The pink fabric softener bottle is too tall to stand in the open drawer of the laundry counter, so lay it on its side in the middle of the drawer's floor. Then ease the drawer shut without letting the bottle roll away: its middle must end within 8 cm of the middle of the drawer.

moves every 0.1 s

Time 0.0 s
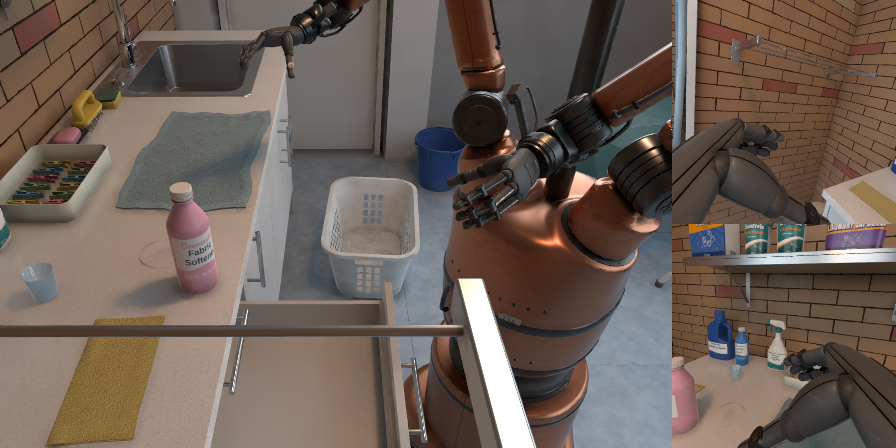C536 R469606527482561423404473501081t513490603i518589604m503590605r489590602e563552538 L545604406409542499508521597081t513510603i518411604m503411605r489410602e653551434

hold
hold
Re502501504
hold
Re504501507
Re505501509
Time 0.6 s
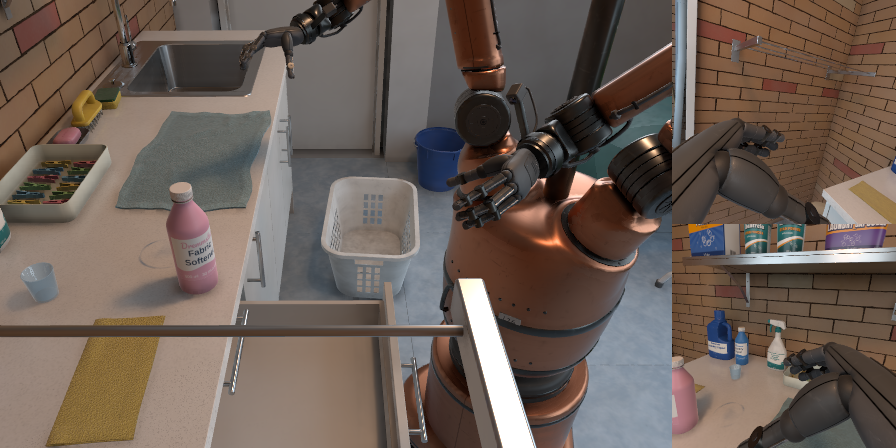C536 R469606527482561423404473501081t513490603i518589604m503590605r489590602e564552540 L545604406409542499508521597081t513510603i518411604m503411605r489410602e653551434

Re505502509
Re504502509
Re505502509
Re505503510
Re506504511
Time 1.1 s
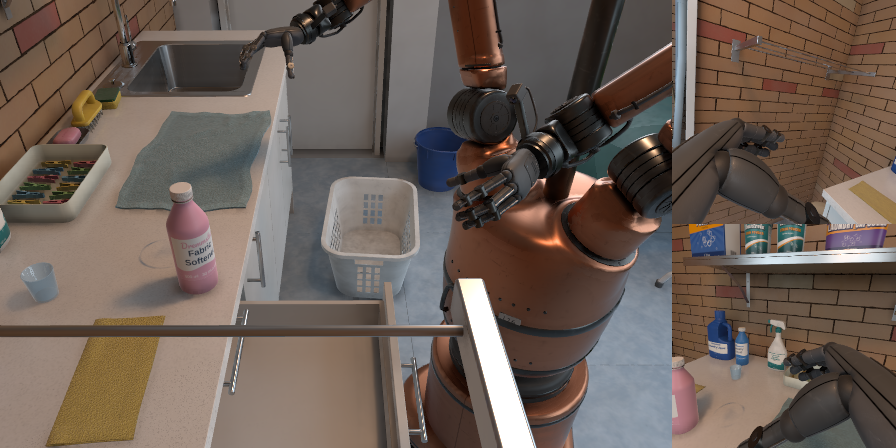C536 R469606527482561423404472501081t513490603i518589604m503590605r489590602e566554545 L545604406409542499508521597081t513510603i518411604m503411605r489410602e653551434

Re506504513
Re507505516
R501501500e507506518
Re508508520
Re508511521
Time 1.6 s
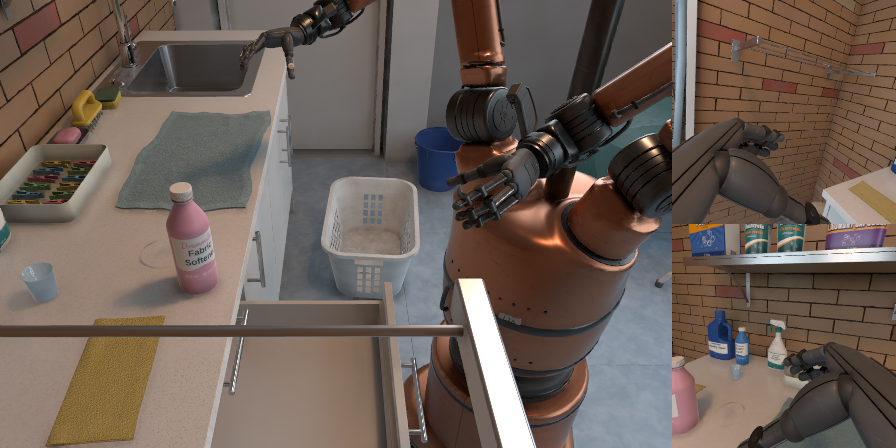C536 R469607527482561423404472501081t513490603i518589604m503590605r489590602e570557554 L545604406409542499508521597081t513510603i518411604m503411605r489410602e653551433

Re508513523
R500500500500500499500e507514524
Re506515523
Re505516522
Re504516521
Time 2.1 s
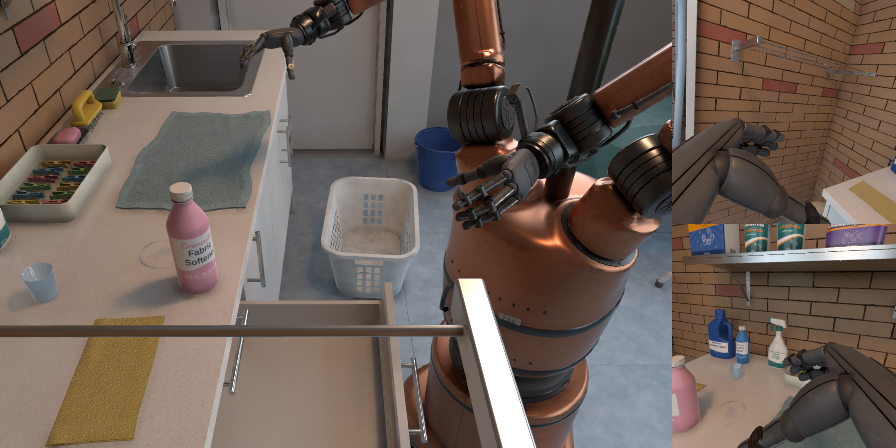C536 R469607528482561423404473501081t513490603i518589604m503590605r489590602e574565566 L545604406409542499509521597081t513510603i518411604m503411605r489410602e653551434

R500500499e503516519
R500500499500499500500e502515517
Re502515516
Re502515515
R501500500e502514513
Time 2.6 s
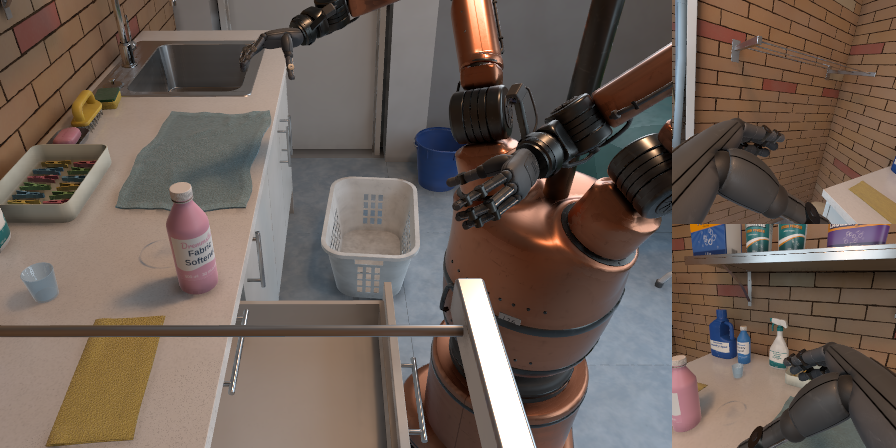C536 R469606527482561423404473501081t513490603i518589604m503590605r489590602e575573576 L545604406409542499509521597081t513510603i518411604m503411605r489410602e653551434

Re501514512
R500500499e500514512
R500500498e499512510
R498504490500503499500e498502502
R497508478500507497500e495492493
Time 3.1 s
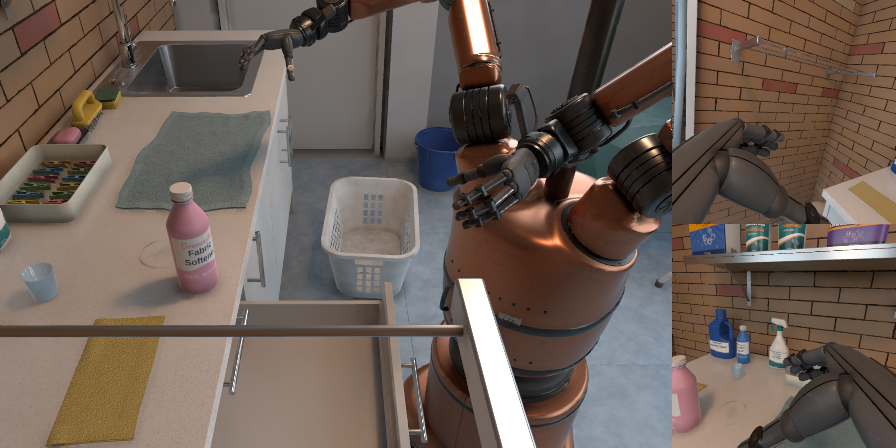C536 R469607526481561423404473503081t513490603i518589604m503590605r489590602e575579581 L545604406409542499508521597081t513510603i518411604m503411605r489410602e653551434

R495513465500510496500e490483485
R493516456499513495500
R493519452499514494500
R493520451500515494500
R492519451500515494500
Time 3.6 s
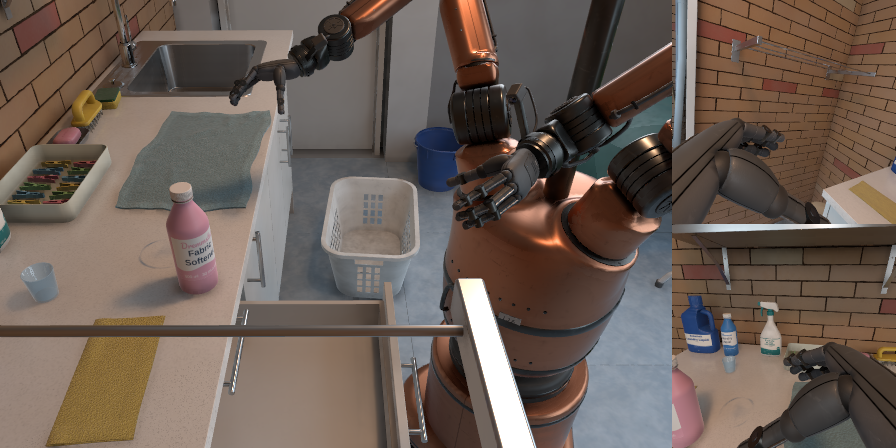C536 R465616502469562428405483526081t513490603i518589604m503590605r489590602e564567567 L545604406409542499508521597081t513510603i518411604m503411605r489410602e653551434

R492519451500515494500
R492519453500515495500
R492518454499515495500
R490517454499515495500e489478398
R489519453500515495500
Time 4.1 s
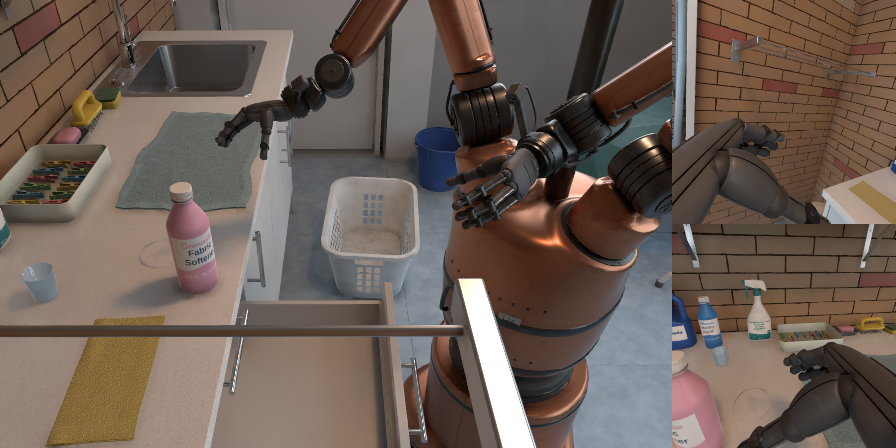C536 R460626476457564437414493551081t513490603i518589604m503590605r489590602e552553526 L545604406409542499508521597081t513510603i518411604m503411605r489410602e653551434

R488523458500514495500
R487521464499512496500
R489517476499509497500
R492512485500506498500
R496507494500503499500
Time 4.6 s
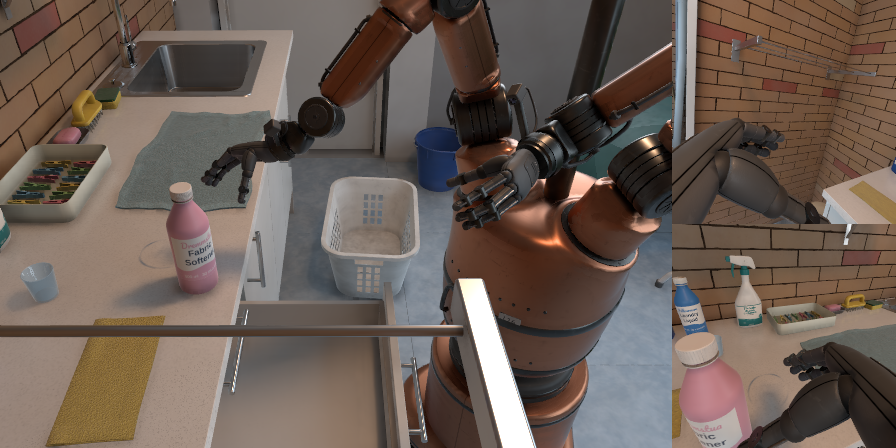C536 R454637459450567445426500567081t513490603i518589604m503590605r489590602e550558490 L545604406409542499508521597081t513510603i518411604m503411605r489410602e653551434

R499502499
hold
R500499500
R499500499
R496504494
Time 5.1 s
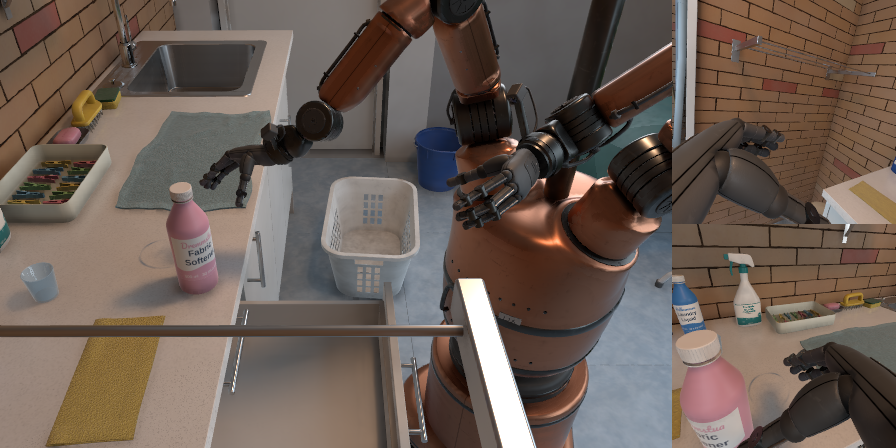C536 R453638458450567445426500567081t513490603i518589604m503590605r489590602e550559488 L545604406409542499508521597081t513510603i518411604m503411605r489410602e653551434

R492510489
R487515484
R484518481
R485518481
R486518483
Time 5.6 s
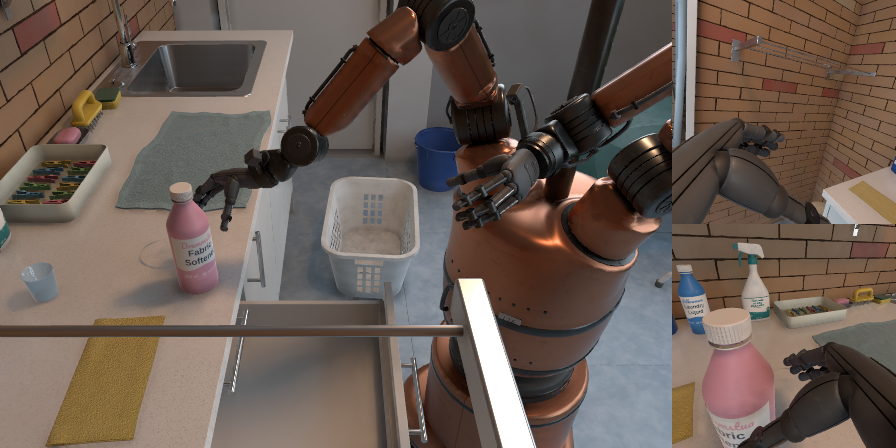C536 R446646449450567445426500567081t513490603i518589604m503590605r489590602e544567478 L545604406409542499508521597081t513510603i518411604m503411605r489410602e653551434

R487517485
R487517487t500504501i500496501m500495500r500495500
R489514488i500495501
R492510491i500494501m500495500r500495500
R496505496t500507500i500495500m500495500r500495500
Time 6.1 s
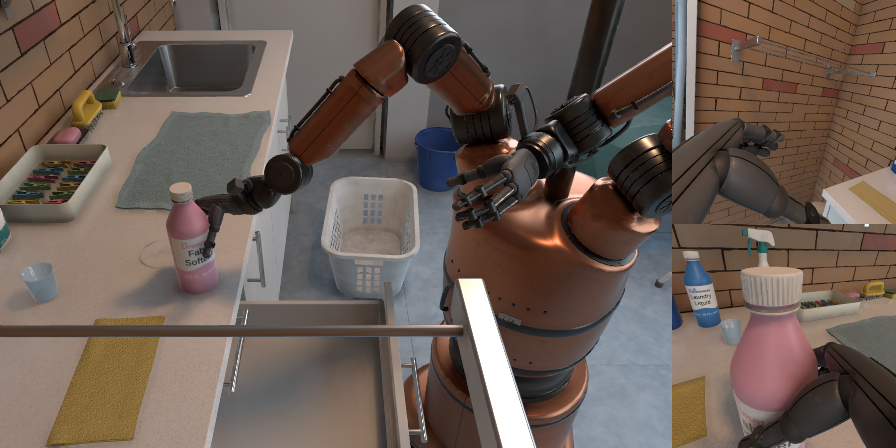C536 R440655443450567445426500567079t513493604i518584605m503585605r490585602e539576470 L545604406409542499508521597081t513510603i518411604m503411605r489410602e653551434

Rt500506500i500501500m500495500r500495500
Rt500501500i500502500m500495500r500495500
Rt500497500m500495500r500495500
Rm500495500r500495500
R500499499m500499500r500495500
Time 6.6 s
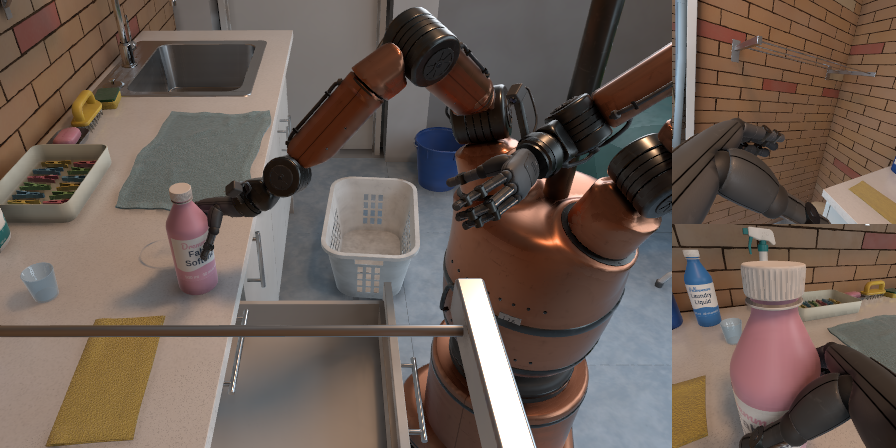C536 R440655442450567445426500567075t513495604i518585605m503579605r490578602e538577470 L545604406409542499508521597081t513510603i518411604m503411605r489410602e653551434

Rt500515502i500493502m500498500r500499500
Rt501530500i500485502m500494499
R501493501t502541496i499479501m500489499
R503486501t502537496m500488499
R504479501m500486499r500493500
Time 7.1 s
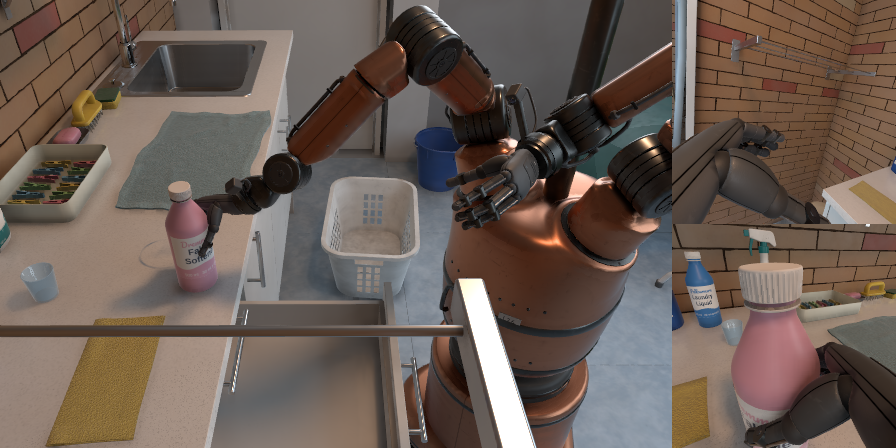C536 R440654442451567445426500567064t511502605i517578606m503579605r490577602e540576469 L544604406409542499508521597081t513510603i518411604m503411605r489410602e653551434

R506475501i500485501
R505478501e519497490
R504484500e516501489
R502491500e508501494
Re502500498
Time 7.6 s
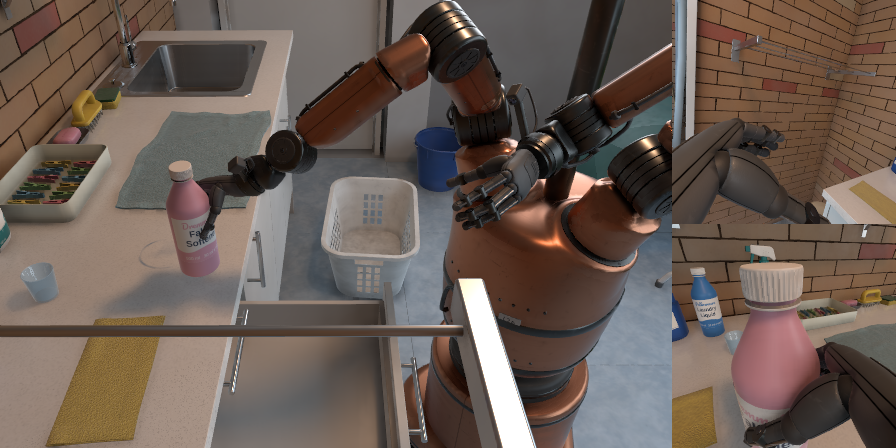C536 R442644442450567445426500567064t512502605i517577606m503578605r489575602e548574466 L545604406409542499509521597081t513510603i518411604m503411605r489410602e653551434

hold
hold
R511498498504497501500
R523498496508493503500
R531497493510490505500
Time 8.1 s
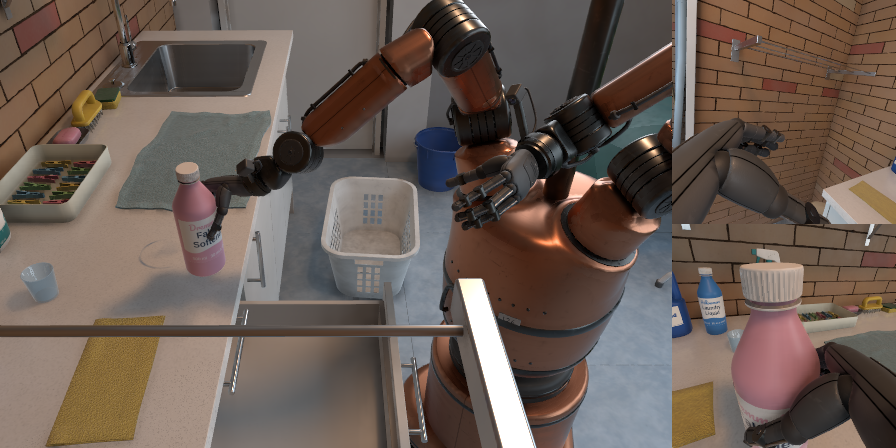C536 R447644441452570447423495563064t512502605i517577606m503578605r489575602e549571469 L544604406409542499508521597081t513510603i518411604m503411605r489410602e653551434

R534498492511488505500 L501499501
R535501491512487505500
R534503491513487505500
R533505491513487505500
R533507492513488505500
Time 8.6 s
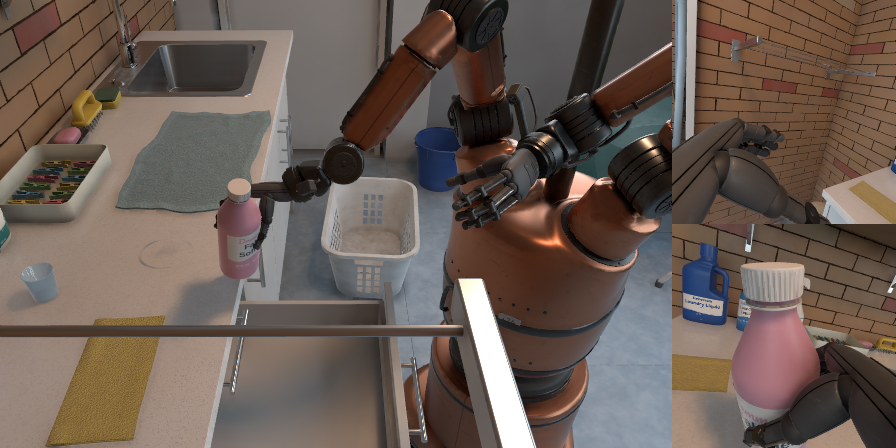C536 R465645436456576453412474540064t513502605i517577606m503578605r489575602e556564473 L544604406409542499509521597081t513510603i518411604m503411605r489410602e653551434

R531510492513488505500
R530513492513487505500
R529516492512487505500m501487499r500496500
R527519492512488505500
R525522492513488505500
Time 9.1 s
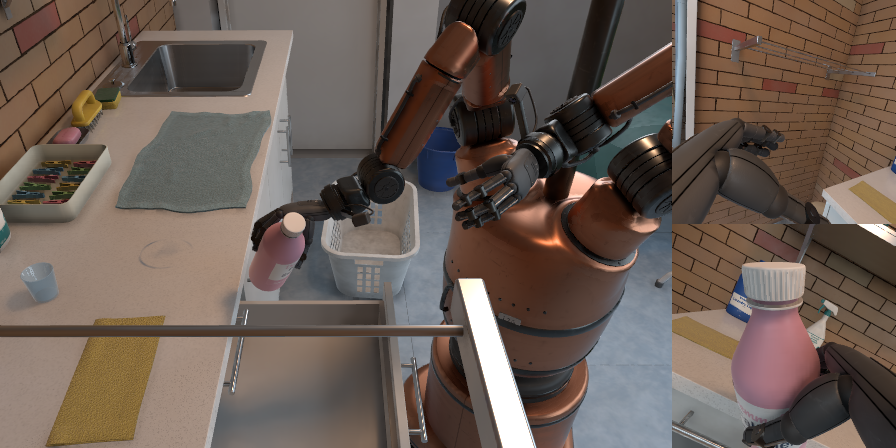C536 R481654432458582461409459511064t513501605i517577606m503578605r489575602e562565469 L544604406409542499508521597081t513510603i518411604m503411605r489410602e653551434

R522525492513487505500
R518527493513487505500t500535495
R515528495512488505500
R513529496512488505500
R511530496513487505500
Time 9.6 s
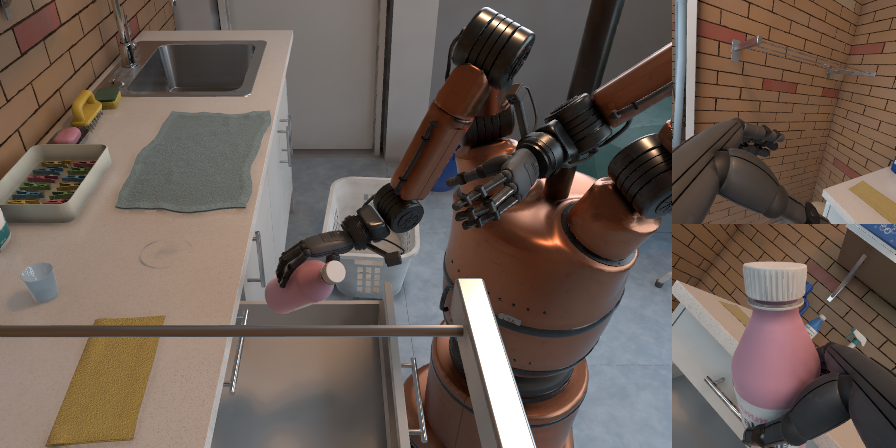C536 R491670429458586471415451479064t513501605i517577606m503577605r489575602e564575458 L545604406409542499508521597081t513510603i518411604m503411605r489410602e653551434

R508531497513487505500e502529477
R506531497512488505500e503533477
R504533497513488506500e500534479
R502533497513487506500
R500534498513487505500
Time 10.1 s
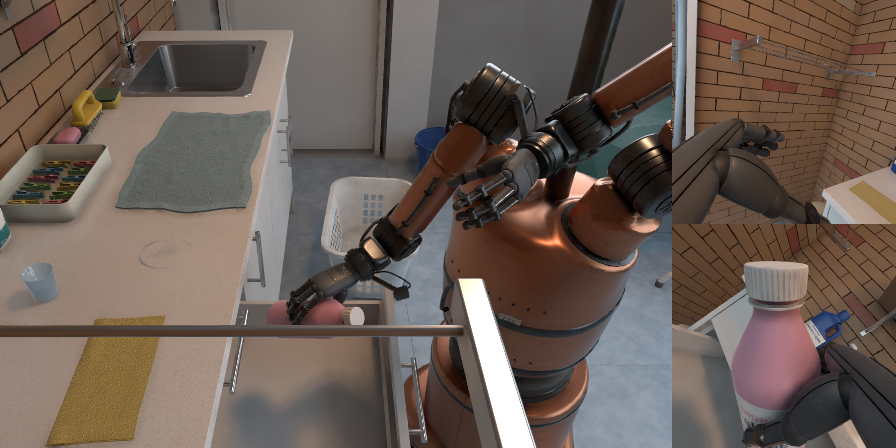C536 R494689427455587482429452448064t513501605i517577606m503577605r489575602e564593446 L545604406409542499508521597081t513510603i518411604m503411605r489410602e653551434

R500534499512488505500
R500534499512488506500
R499535499513487506500
R497535499513487505500e499537491
R496534499512488505500e500538493
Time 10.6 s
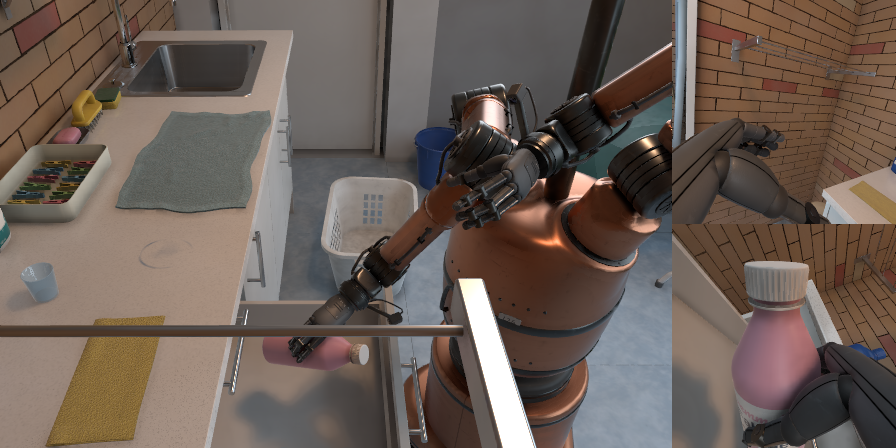C536 R493710427449586491450462422064t513501605i517577606m503577605r489575602e562613439 L545604406409542499508521597081t513510603i518411604m503411605r489410602e653551434

R494532499512488506500t499535495i500487500r501497500e500536495
R492530499513487506500e497535498
R488528499513488505500e494531500
R485527499513488505500e493529502
R479524500512488506500i500487501r500495500e490528504
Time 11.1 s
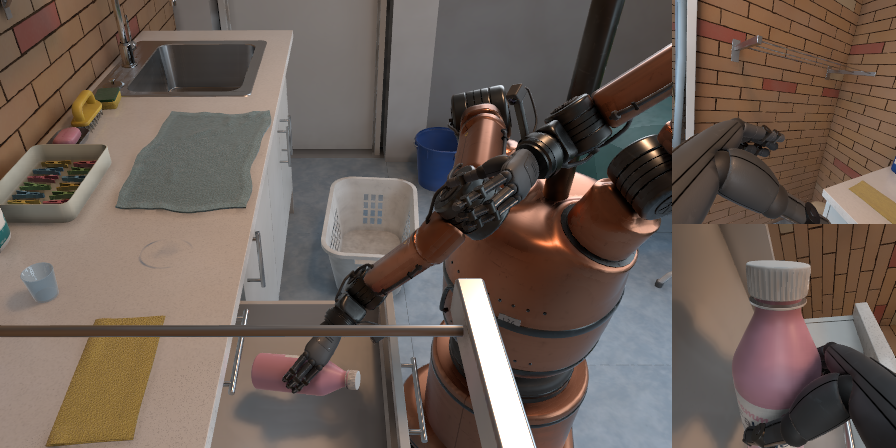C536 R487727426442581498473479406063t513502605i518577606m504578605r490575602e560632438 L545604406409542499509521597081t513510603i518411604m503411605r489410602e654552434

R475522500512487505500e484528507
R473521500512487505500
R473519500512488505500e477519511
R478516500509492504500e474512512
R483514501505495503500
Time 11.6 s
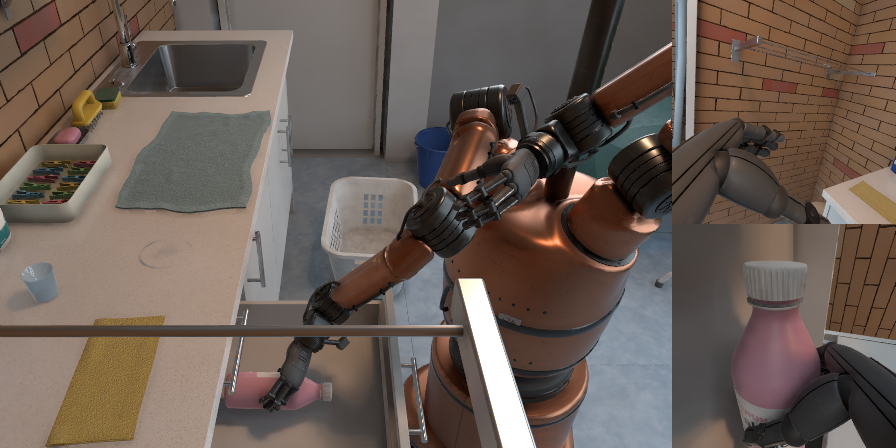C536 R473739426435576501495498400063t513502605i518577606m504578605r490575602e548644444 L544604406409542499508521597081t513510603i518411604m503411605r489410602e653551434

R490511500503497501500
R494508500e489506506
R498503500e493501503
Re497501501
hold
